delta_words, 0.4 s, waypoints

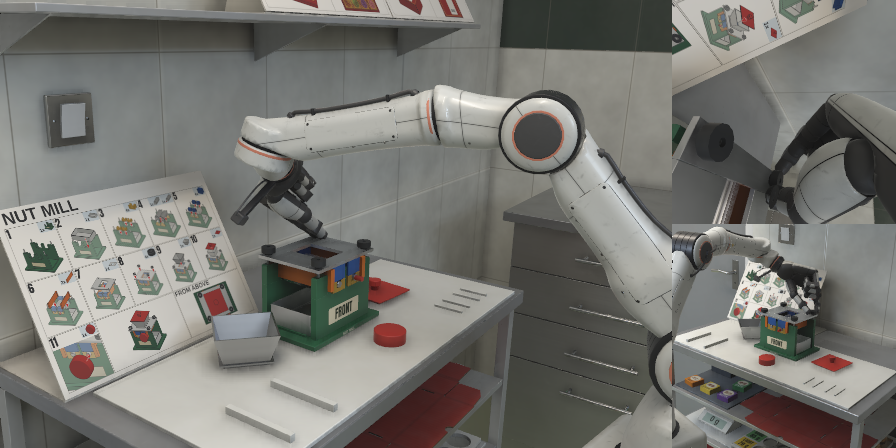R -39 362 1256, 59 70 39, -54 -1 84, 6, tips 20 47 176, 22 85 178, 9 64 89, -15 61 79, -31 59 72. Base. Camera 530, 0 27 96, 100 -2 0

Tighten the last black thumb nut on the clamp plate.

R right 1 down 1 away 1 cw 9 close 6t510540483i507464485m500500500r500500500l501500500 B500500500
